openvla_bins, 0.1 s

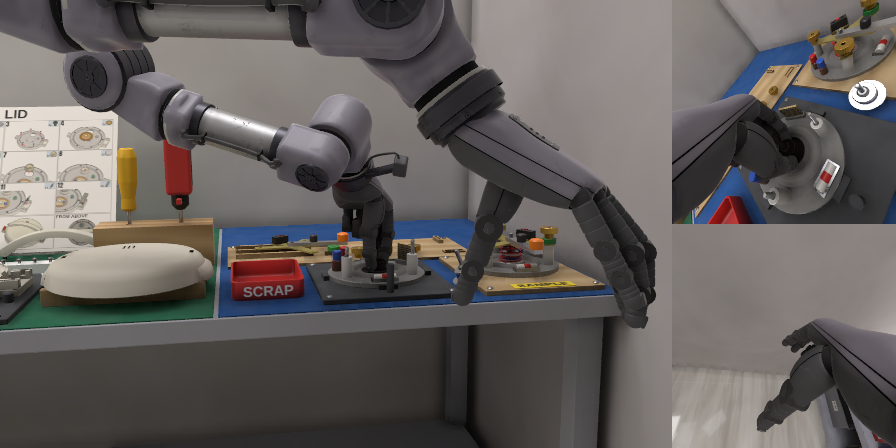R 153 53 508, 1 99 17, 95 4 -30, 96, tips 15 -12 123, 26 105 124, 5 106 125, -16 106 122, -40 102 103. L 58 52 1030, 2 99 17, -35 16 -92, 21, tips 15 -29 124, 22 -66 125, 5 -64 125, -11 -40 63, -27 -38 57. Base. Camera 253, -1 -99 -17

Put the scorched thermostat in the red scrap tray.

128 128 128 128 128 128 255 128 128 128 128 128 128 128 128 128 128 128 128 128 128 128 128 121 127 128 128 128 17 128 128 128 128 128 128 128 128 128 128 128 127 128 128 127 128 128 128
